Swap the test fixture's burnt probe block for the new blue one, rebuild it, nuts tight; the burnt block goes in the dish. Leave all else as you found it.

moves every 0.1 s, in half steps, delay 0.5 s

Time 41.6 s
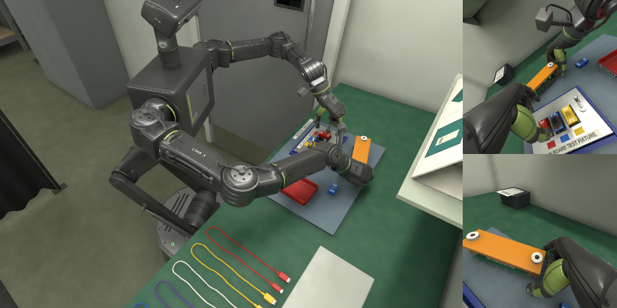C546 R595692406520589542590500457046t515505624i515589626m506544574r490540566l479539559e495641362 L576677449499600499422500563041t514492624i515415626m506456574r490460566l478460559e541636540

hold
L498510498t501496500i500504500
L496524497
L496528499t500496500i500504500
L496526499t500496500i500505500
L498514500i500505500
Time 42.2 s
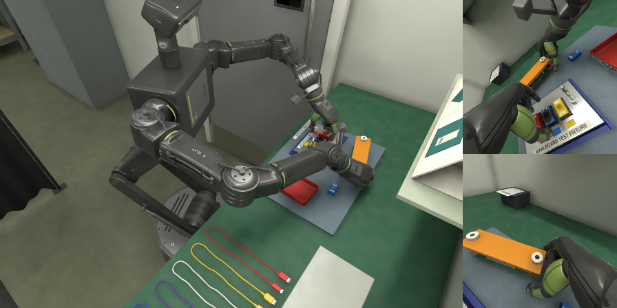C546 R595692406520589542590500457046t515505624i515589626m506544574r490540566l478539559e495641362 L575681450500600500423500564041t514492624i515415626m506456574r490460566l479461560e541638541

Lt500497500i500505500
L498498500t500496500i500505500
Lt500496500i500505500
Lt500496500i500506500
Lt500496500i500506500
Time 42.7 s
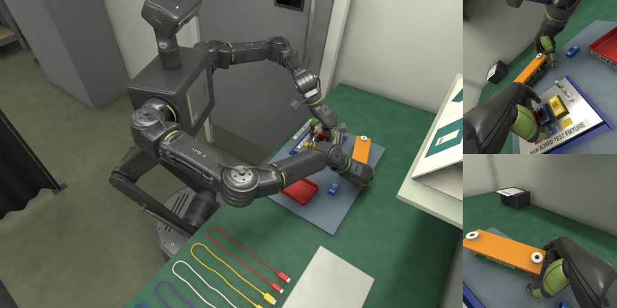C546 R595692406520589542590500457046t515505624i515589626m506544574r490540566l478539559e495641362 L574687449500600500423500564034t515487624i515420626m506456574r490460566l479461560e541641541

Lt500496500i500506500
Lt500498499i500503499
Lt501493499i501508498m500500499r500499499l500500499
Lt501487498i501513497m500500497r500500497l500500497
Lt501485497i502514496l501500497
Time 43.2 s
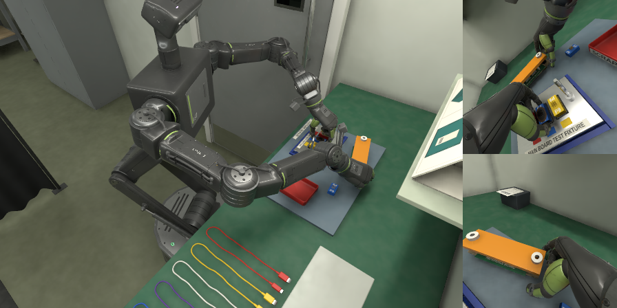C546 R595692406520589542590500457046t515505624i515589626m506544574r490540566l478539559e495641362 L575688449500600500423500564025t515482624i515427626m506456574r490460566l479461560e541641541

Lt501485497i502515496m500500497r500500497
R498496500t500503500i500497500 Lt501485497m500500497r500500497l501499497
R498482500t500505500i500496500 L498486500m500500497
R498464500t500503500i500497500 L498468500m500500497r500500497
R496436499t500505500i500496500 L496442499m500500497r500500497l500500498
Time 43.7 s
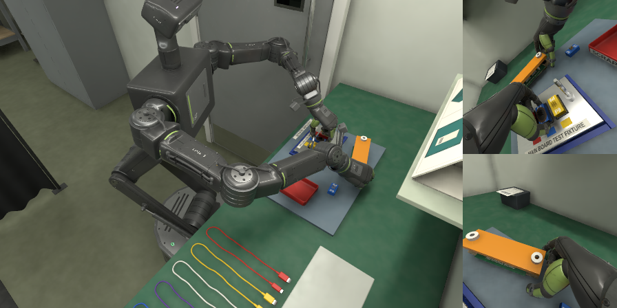C546 R595692406520589542590500457046t515505624i515589626m506544574r490540566l478539559e495641362 L575688449500600500423500564022t515480624i515430625m506456572r490460564l479461557e541641541

R494414497t500500501i499500500 L495424495
R486404488498500502500t500499500i500501500 L490418484500502500500m500500497r499499498l500500498
R476406476493502503500t500498500 L482420471500506500500e513458470
R460422457489504506500 L469436451500510500500m500500497r499499498l500499499
R446442445484504510500 L459456431500514500500
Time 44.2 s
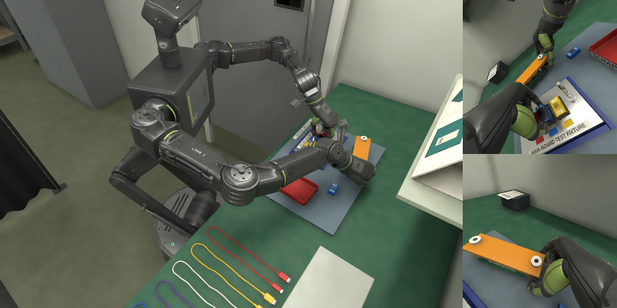C546 R595685406520588542590500456040t515509624i515585626m506544574r490540566l478539559e495637361 L574681449500600500423500564022t515480624i516430625m506456567r491460560l479460554e541638541

R438462433482506511500 L451478417500516500500
R433478428480508513500 L447492413500516500500m500499499r500498499l500499499
R431484428478508513500 L447498413500516500500e510490425
R433486428478508513500 L447498414500516500500
R434486431480506513500 L447498414500516500500
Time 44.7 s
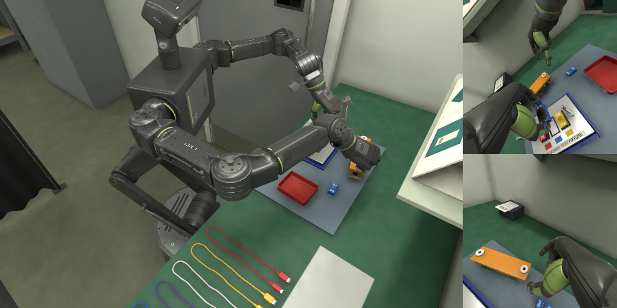C546 R589664399518592536589500454041t515508624i515585626m506544574r490540566l478539559e492626356 L570664441500600500427500568022t515480624i516430625m506456564r490459557l479460552e543630535

R434490433480506513500 L449504417500516500500
R439492438482506511500e459482477 L454516424498516500500
R448496447484506510500 L460530435498514500500
R462502461487504508500 L471544453498510500500
R476508476491504505500 L480554471498506500500
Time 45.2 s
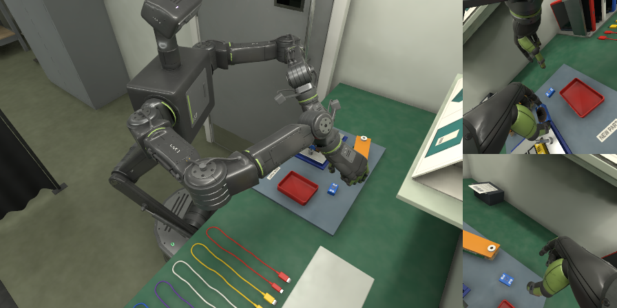C546 R570659379510598516585500448041t515508624i515585626m506544574r490540566l478539559e479618346 L555662417500600501438499579022t515480624i516430625m506455562r490458556l478458551e547627514

R486510488495502503500 L488560486
R493512495 L493558495500502500500
R496510501 L496548499e498522500
R497506504 L498534502
R500502502 L499518504
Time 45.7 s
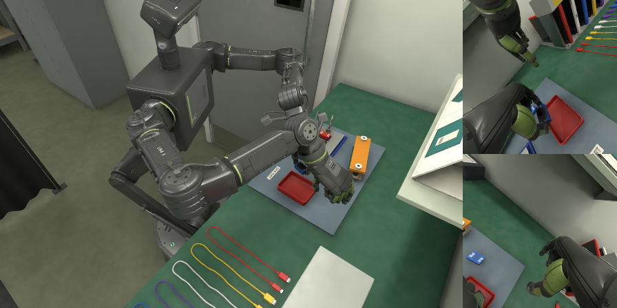C546 R555659363501600501582500443041t515508624i515585626m506544574r490540566l478539559e468615339 L545673398500600500449499586022t515480624i516430625m506455562r490457556l478458551e545633495

R500500502
hold
hold
hold
hold
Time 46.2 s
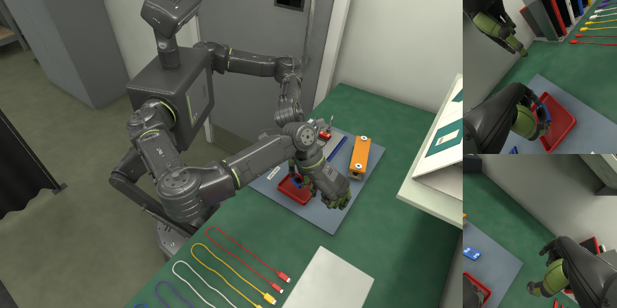C546 R555662362500600501582500443042t515508624i515585626m506544574r490540566l478539559e467616339 L544684397500600501449499586022t515480624i516430625m506455562r490457556l478458551e544639494

R499496506 L501496504
hold
L499498504
R499498504
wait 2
L500504502
L500512502
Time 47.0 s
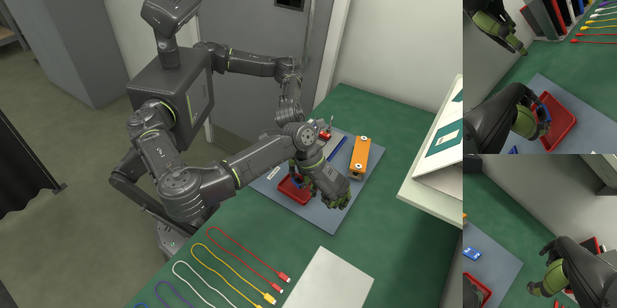C546 R555662362500600501582500443041t515508624i515585626m506544574r490540566l478539559e467616339 L544684397500600501449499586022t515480624i516430625m506455562r490457556l478458551e544639495

L500520500
L502526500
L502524500
L500518502
L500508502
hold
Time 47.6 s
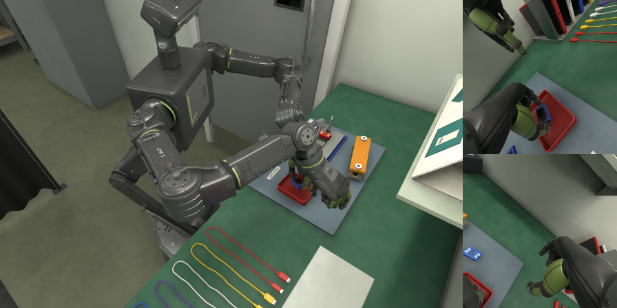C546 R555662362500600501582500443041t515508624i515585626m506544574r490540566l478539559e467616339 L544686397500600501449499586022t515480624i516430625m506455562r490457556l478458551e544640495

hold
L498498502500500498500t501488498i501512498
R500496502500500498500 Lt500495499i500504499
L498498502500500498500t500501500i500499500
L500496502t500503500i500497500
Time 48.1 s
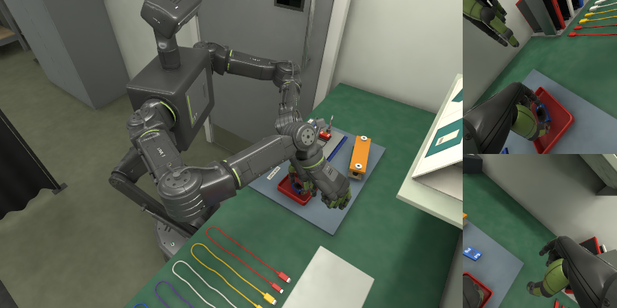C546 R555662362500600501582500443041t515508624i515585626m506544574r490540566l478539559e467616339 L545692397500600501449499586022t515480624i516430625m506455562r490457556l478458551e544643495

R498494502 L502482502498502500500t500505500i500495500
R498488502498500502500 L504468503498506500500t500513500i500485500m500501505r500502503l500501501
R499482504 L512458502498516498500t500509500i500488500m500502507r500502506l501502505
R499482504 L522458502499526496500m500502508r500502506l500501504
R497488504 L528468502499532494500m500500506r500500503l500501503
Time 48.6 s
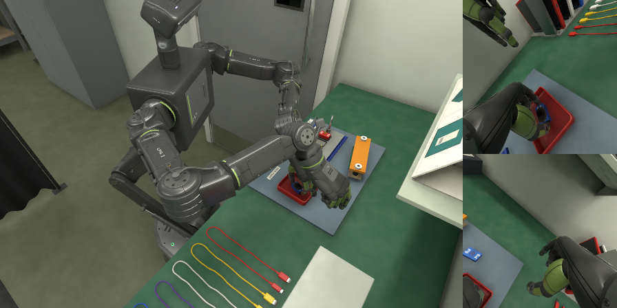C546 R555662362501600501582500443041t515508624i515585626m506544574r490540566l478539559e467616339 L545692397501600501449500586024t515481624i515429625m506455562r490457556l478458551e544643494

L528480500499534492500m500499505r500500502l501502503
R500496502 L528488500499534492500r500500502e502492502
R500496502 L528492500499534492500r500501503l501501503e501492504
L528496502499534492500r500500502
R497498504 L528498502499536492500r500500502
